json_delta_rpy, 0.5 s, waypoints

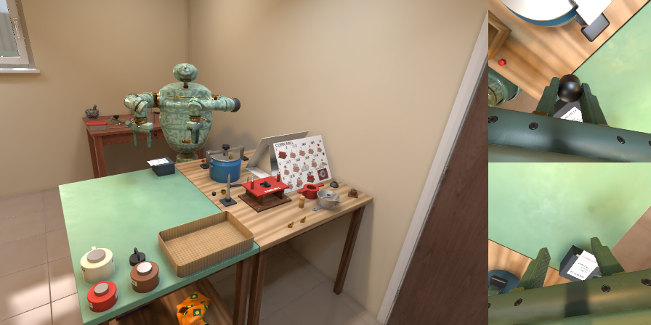R 658 -219 252, 0 1 -100, -35 -94 0, 62. L 540 62 237, 0 0 -100, 83 -55 0, 31. Base. Camera 2146 55 782, -90 18 -39, 17 98 6

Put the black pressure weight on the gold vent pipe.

{"right": {"position": {"x": 0.0, "y": 0.1, "z": -0.1}}, "left": {"position": {"x": 42.6, "y": 127.0, "z": 72.3}, "rotation": {"roll": 0.2, "pitch": 0.3, "yaw": -18.8}, "grip": 0.01}}
